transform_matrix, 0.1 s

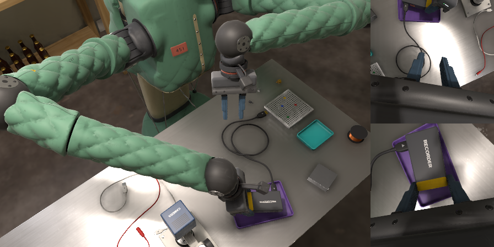R 758 -244 57, 23 33 -92, 82 -58 -1, 55. L 584 -156 221, 32 -24 -92, -59 -81 1, 32. Camera 936 -505 931, -48 27 -83, 59 80 -9
right matrix: 0.532 0.816 0.226 0.758 0.745 -0.579 0.332 -0.244 0.402 -0.008 -0.916 0.057; gripper: 0.055
left matrix: 0.744 -0.588 0.319 0.584 -0.536 -0.809 -0.241 -0.156 0.399 0.008 -0.917 0.221; gripper: 0.032

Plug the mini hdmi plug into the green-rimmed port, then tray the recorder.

right matrix: 0.528 0.818 0.228 0.757 0.746 -0.575 0.336 -0.244 0.406 -0.008 -0.914 0.056; gripper: 0.045
left matrix: 0.743 -0.588 0.318 0.584 -0.537 -0.809 -0.241 -0.156 0.399 0.009 -0.917 0.221
